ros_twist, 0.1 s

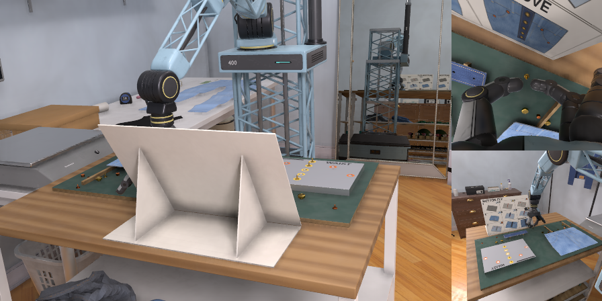R 879 62 36, 0 0 -100, 36 -93 0, 12, tips 0 -19 157, 30 125 157, 0 17 160, -30 124 158. Base. Camera 1952 777 520, -86 -43 -29, -43 90 -7

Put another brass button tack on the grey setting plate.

twist: {linear: {x: 0.001, y: 0.001, z: -0.021}, angular: {x: 0.00, y: 0.00, z: 0.00}}
gripper: {position: 0.013}
thumb: {thumb_x: 0.000, thumb_y: 0.000, thumb_z: 0.000}
index: {index_x: 0.000, index_y: 0.000, index_z: 0.000}
middle: {middle_x: 0.000, middle_y: 0.000, middle_z: 0.000}
ring: {ring_x: 0.000, ring_y: 0.000, ring_z: 0.000}
cmd_vel: {linear: {x: 0.000, y: 0.000}, angular: {z: 0.00}}
